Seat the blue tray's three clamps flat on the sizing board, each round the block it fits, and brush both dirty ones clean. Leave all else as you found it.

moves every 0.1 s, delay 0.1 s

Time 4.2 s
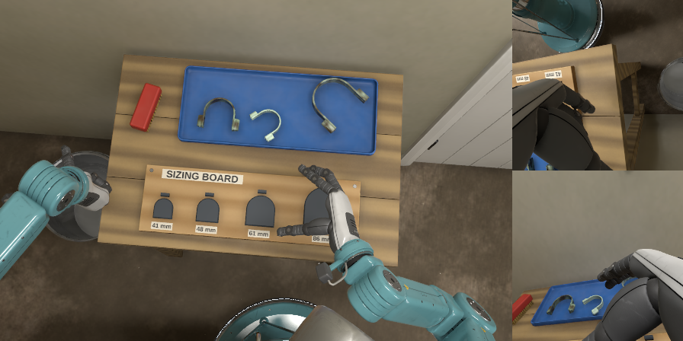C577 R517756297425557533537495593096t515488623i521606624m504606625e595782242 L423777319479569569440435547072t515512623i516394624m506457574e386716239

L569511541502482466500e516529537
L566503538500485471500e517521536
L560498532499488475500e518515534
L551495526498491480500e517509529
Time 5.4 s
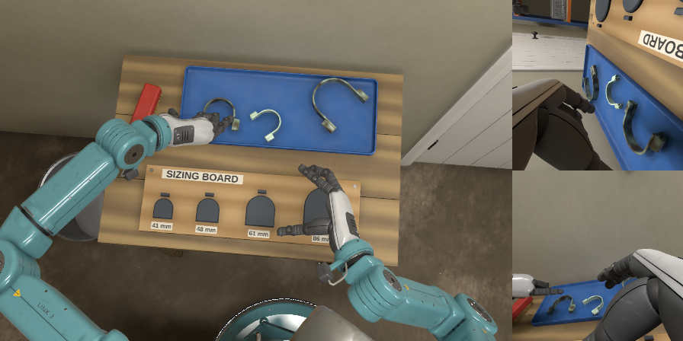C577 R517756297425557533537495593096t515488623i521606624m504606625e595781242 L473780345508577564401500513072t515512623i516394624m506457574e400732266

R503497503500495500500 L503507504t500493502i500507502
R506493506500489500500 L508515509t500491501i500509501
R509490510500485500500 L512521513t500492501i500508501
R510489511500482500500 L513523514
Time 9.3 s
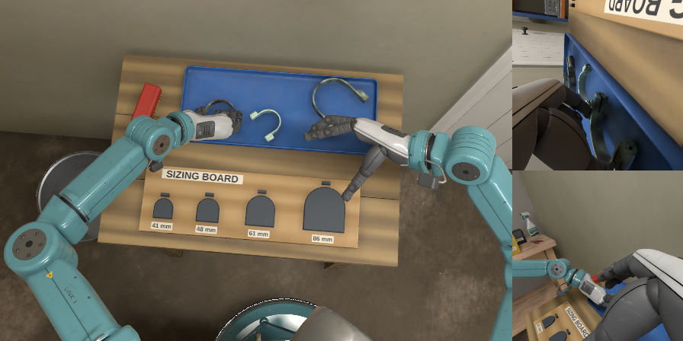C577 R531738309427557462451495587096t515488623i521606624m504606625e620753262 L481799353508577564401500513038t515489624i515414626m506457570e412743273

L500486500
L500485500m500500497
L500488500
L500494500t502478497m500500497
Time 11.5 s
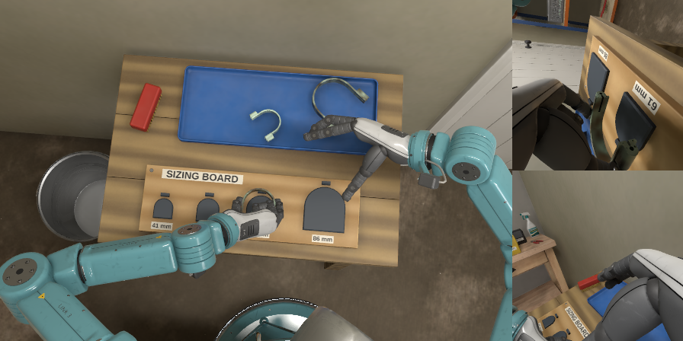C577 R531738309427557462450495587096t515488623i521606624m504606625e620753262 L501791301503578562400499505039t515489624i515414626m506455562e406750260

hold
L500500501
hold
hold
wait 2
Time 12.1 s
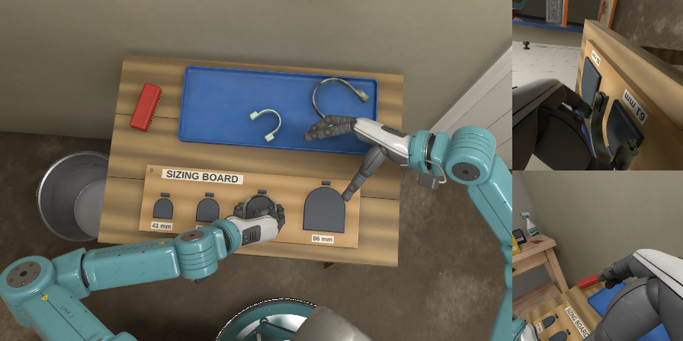C577 R531738309427557462451495587096t515488623i521606624m504606625e620753262 L502793300503579562400499506039t515489624i515414626m506455562e406752259

L501500501
hold
L500500500
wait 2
L500502500500499500500
L499505499
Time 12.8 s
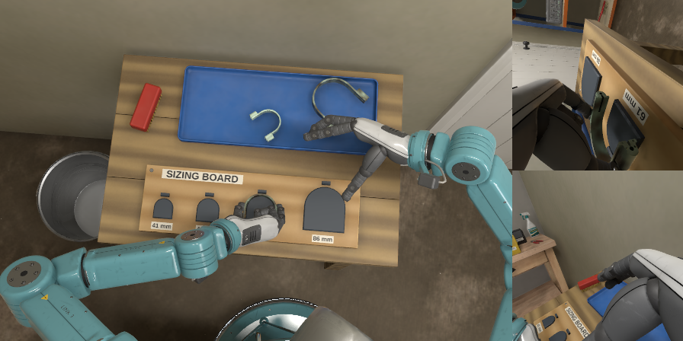C577 R531738309427557462451495587096t515488623i521606624m504606625e620753262 L502793300503579562400499506039t515489624i515414626m506455562e406752260

L499505500
L500505501
L500504502
L500504503
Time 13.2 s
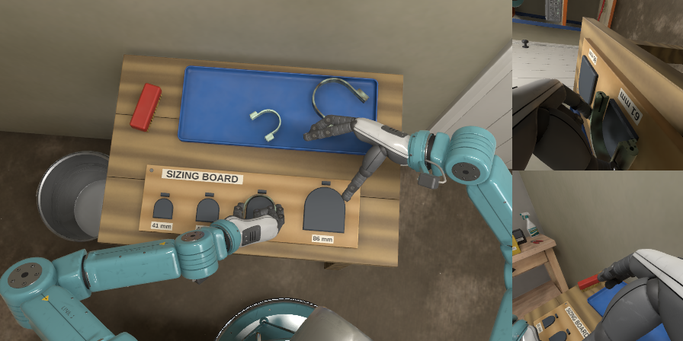C577 R531738309427557462451495587096t515488623i521606624m504606625e620753262 L501795300502578562400499505039t515489624i515414626m506455562e406753259

L500505503
L500505503
hold
hold
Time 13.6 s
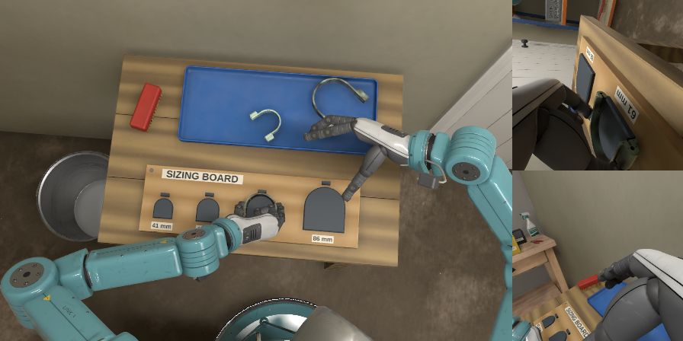C577 R531738309427557462451495587096t515488623i521606624m504606625e620753262 L502797301503579562400500505039t515489624i515415626m506455562e407753259

Lt500484498i501517499
L499499500t500494500i500506500
Lt500501500i500499500
L500498500t500501500i500499500
L500498499t500502500i500499500
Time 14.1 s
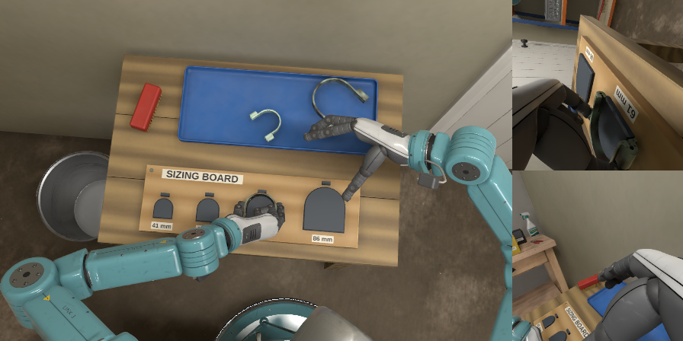C577 R531738309427557462451495587096t515488623i521606624m504606625e620753262 L502797301502579562400499505040t515489624i515413625m506455562e407753259

L500498499t500502500i500499500
Lt500508500i500495500m500500502
L500498500t500513500i501488500m500501506
L500497500t500515500i501488500m500500507
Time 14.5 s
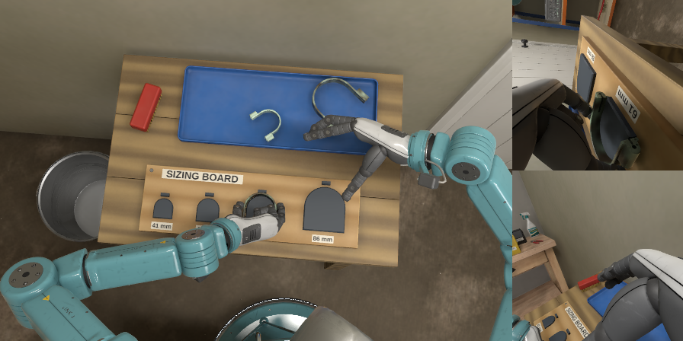C577 R531738309427557462451495587096t515488623i521606624m504606625e620753262 L502796301502579562400499505045t515493624i515410626m506456563e406753259

L500495500t500514499i500489498m500500506
L502485502t500509498i500495498m500500506
L505476506500498500500
L515480520501492500500
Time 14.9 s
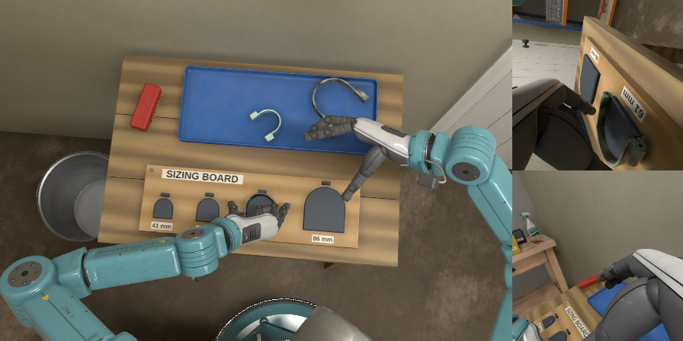C577 R531738309427557462451495587096t515488623i521606624m504606625e620753262 L502794301502579562400499505067t515509624i515397625m506456570e406752260

L525490535501486500500m500500501
L531497543500483500500m500500501
L532499545501483500500
L532500545501483500500e554512527
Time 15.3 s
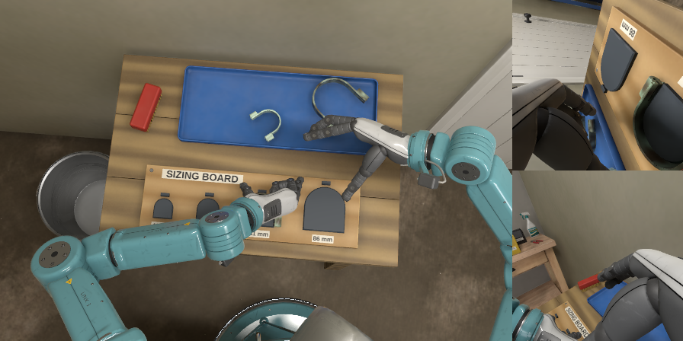C577 R531738309427557462451495587096t515488623i521606624m504606625e620753262 L511787313492578562401499488070t515512623i515399625m506456574e421758270

L532500544501482500500e555507525
L533500545501482500500
L533500545501483500500
L532500546501483500500
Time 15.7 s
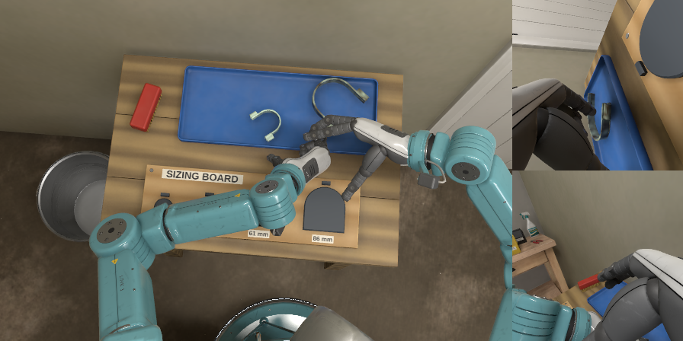C577 R531738309427557462451495587096t515488623i521606624m504606625e620753262 L524787332476578558407499463070t515512623i515399625m506456574e444762280

L532500546502483500500
L532501546502483500500e562480512
L531504543501484500500e559470512
L522512530501489500500e543472509
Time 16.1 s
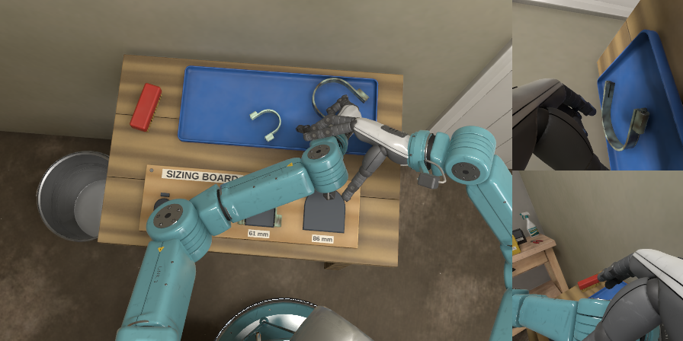C577 R531738309427557462451495587096t515488623i521606624m504606625e620753262 L536787348464577552417499444070t515512623i515399625m506456574e470757285

L511520517501494500500e524482504
L502516508501498500500e509492501
hold
L500501501
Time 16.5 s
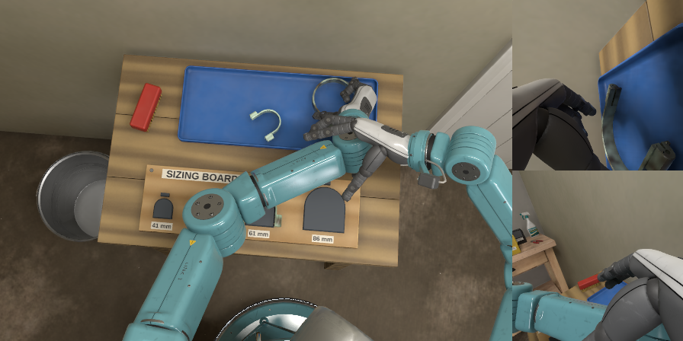C577 R531738309427557462450495587096t515488623i521606624m504606625e620753262 L544793359456577547427499432070t515512623i515399625m506456574e483748287

hold
hold
hold
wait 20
L501505500
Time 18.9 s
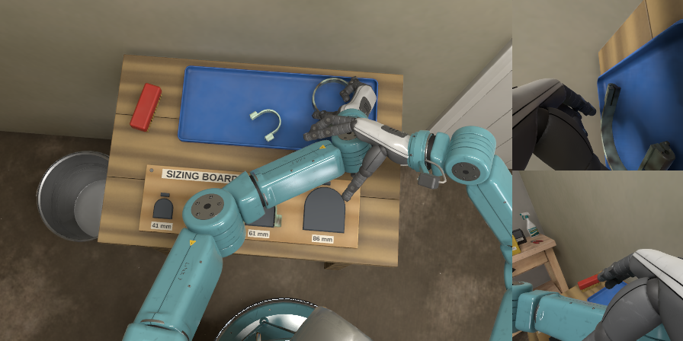C577 R531738309427557462451495587096t515488623i521606624m504606625e620753262 L544794359456577547426500432070t515512623i515398625m506456574e483748287

L501510499e502500500
L501513498e502499500
L501511499e502499500
L501508499e502498501
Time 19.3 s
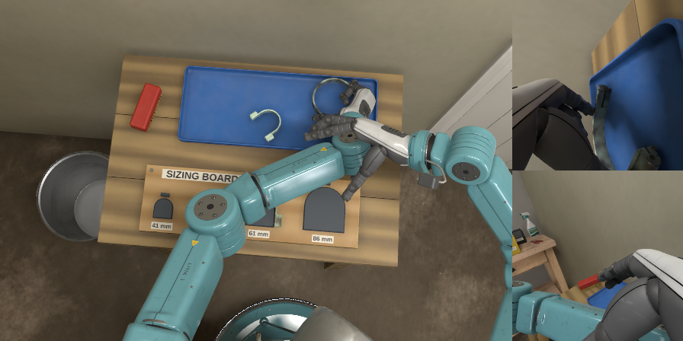C577 R531738309427557462451495587096t515488623i521606624m504606625e620753262 L544798358456576547426500432070t515512623i515398625m506456574e483748287

L501504500t500492502i500502501e500497502
R500500500 L500502501t500490503i500504502e500496502
Lt501482504i500513503m500500497e501496502
L500501501t502476504i501522504
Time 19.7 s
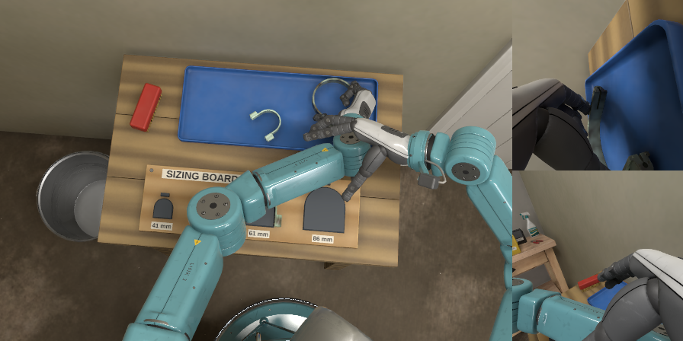C577 R531738309427557462451495587096t515488623i521606624m504606625e620753262 L544799358457577547426500432067t514510623i515398625m506456574e484747287

L500501501t503474503i501523503m500500497
L500496500i501521503m500500497
L499490500t502475503m500500497e496493505
L499486501m500500497e496491506
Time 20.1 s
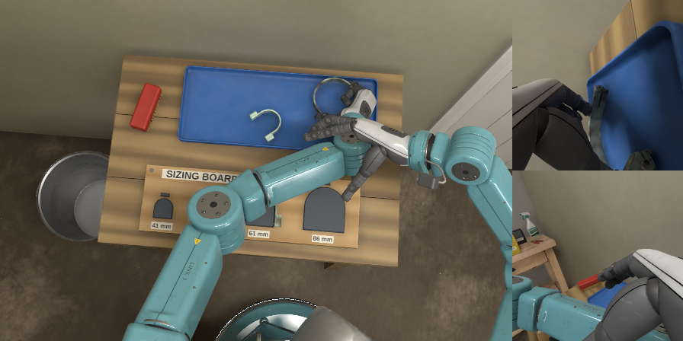C577 R531738309427557462451495587096t515488623i521606624m504606625e620753262 L545798359457577547426500432063t515507624i515402626m506456570e484746288

L500486500e497492504
L501491500t500478503m500500497
hold
L500499500m500500497
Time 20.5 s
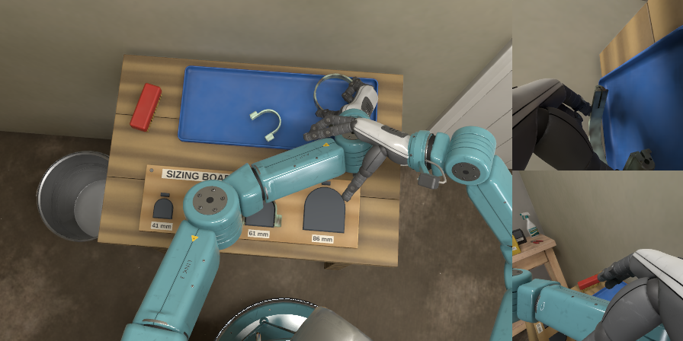C577 R531738309427557462451495587096t515488623i521606624m504606625e620753262 L545793359457577547426500432063t515507624i515401626m506456567e483743289

hold
L499498498m500499498
L498492491500505500500
L497485481500511500500e469496510
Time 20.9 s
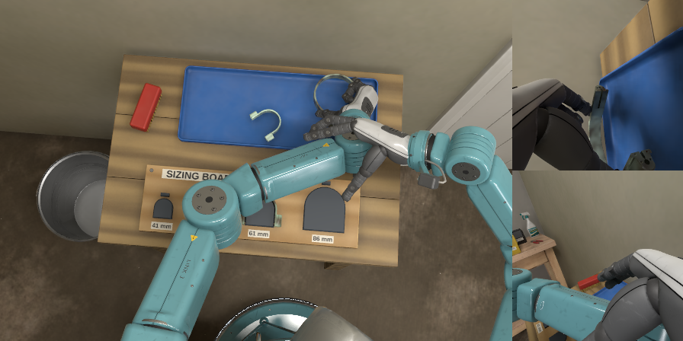C577 R531738309427557462451495587096t515488623i521606624m504606625e620753262 L544792358457577548426500433063t515507624i515401626m506456564e482743289

L495487466500515499500e458497509
L493494455500518499500
L492498449499520500500
L492500447499520500500
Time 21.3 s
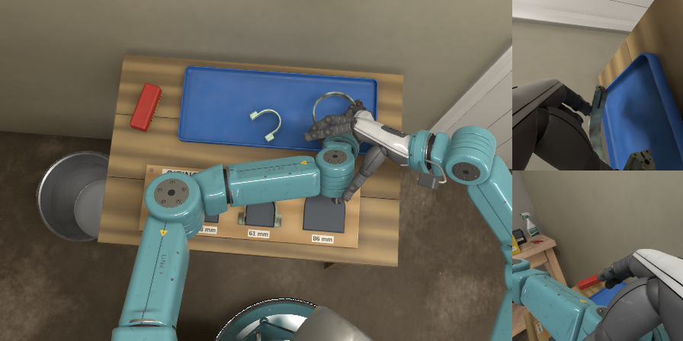C577 R531738309427557462451495587096t515488623i521606624m504606625e620753262 L543788346468577556414501449064t515507624i515401626m506455563e466743293

L492501447499520500500
L492501447499520500500e467500496
L492501448499520500500t499478502i501522503m500500499e470498496
L492501448499520500500e473499495
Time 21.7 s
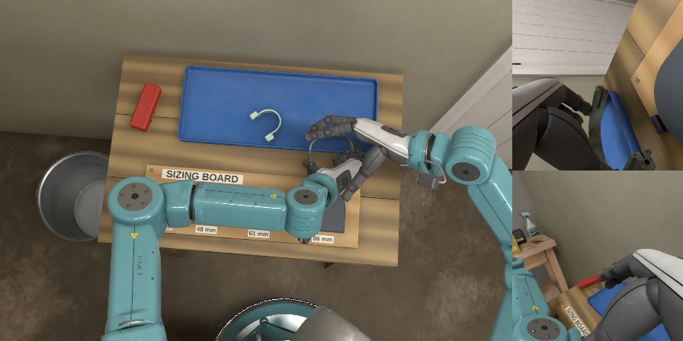C577 R531738309427557462451495587096t515488623i521606624m504606625e620753262 L539787322487577563402501479064t515507624i515401626m506455563e451744292

L492502449499520500500e475500493
L493504452499518500500e479500493
L495511465499513500500
L497517479500507500500
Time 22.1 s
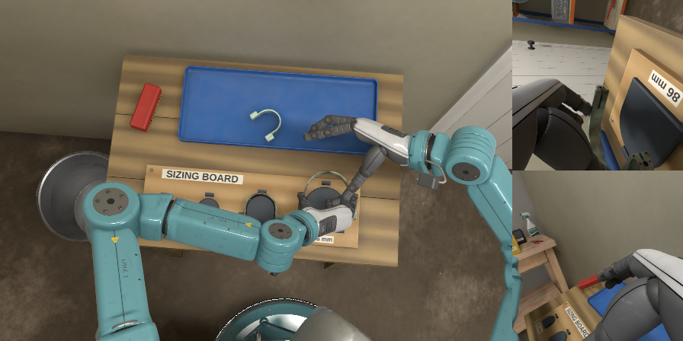C577 R531738309427557462451495587096t515488623i521606624m504606625e620753262 L536788302505577563400501506063t514506624i515401626m506455563e440744289

L499513491
hold
L500500500499500500500
Lt502478503
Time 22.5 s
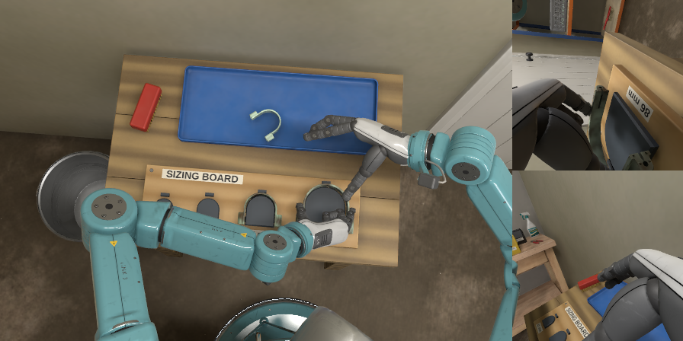C577 R531738309427557462451495587096t515488623i521606624m504606625e620753262 L535793298507577563400501509063t514506624i515401626m506455563e438747287

L500500501
hold
L501502500500499500500
L501505500
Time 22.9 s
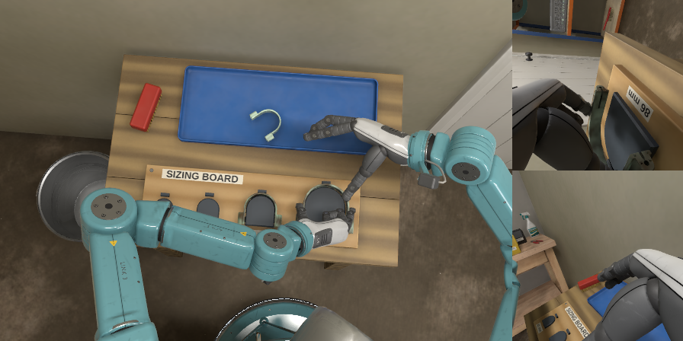C577 R531738309427557462451495587096t515488623i521606624m504606625e620753262 L535793298507578563400501509063t515507624i515401626m506455563e438747287

L501506501500499500500
L500505501
L500504502
L500504503
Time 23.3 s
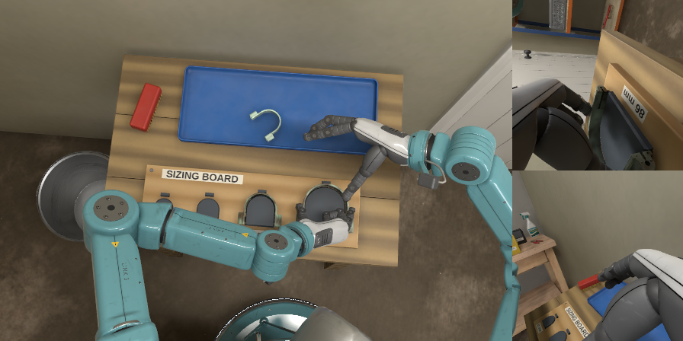C577 R531738309427557462451495587096t515488623i521606624m504606625e620753262 L536795299506578563400501508063t514507624i515402626m506455563e439748287

L500503503
L500502503
L500502503
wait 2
Lt500489502i500511502
L500501502t501500500i500501500
L501500502t500501500i500499500
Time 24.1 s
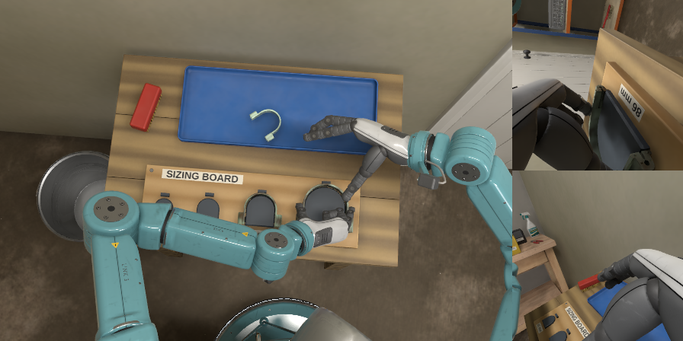C577 R531738309427557462451495587096t515488623i521606624m504606625e620753262 L536796299506578563400501508064t515507624i515402626m506455563e438749286

L501500501t500501500i500499500
L500499500t500501500i500498500
L500499500i500498500
L500499500t500501500
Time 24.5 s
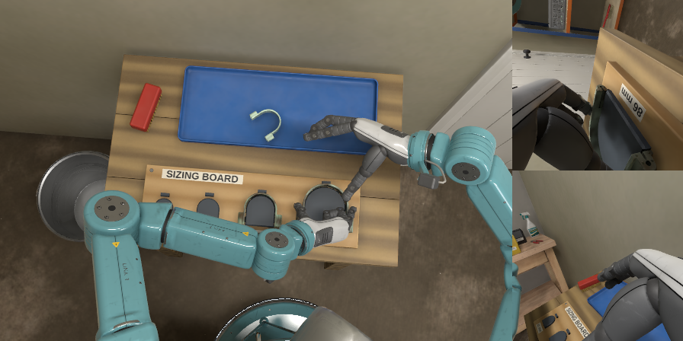C577 R531738309427557462451495587096t515488623i521606624m504606625e620753262 L536796299506578563400501508069t515511623i515399625m506455563e439749287

L500499500
L500498500
L500498500i500499500m500500501
L500497500i500498500m500501505
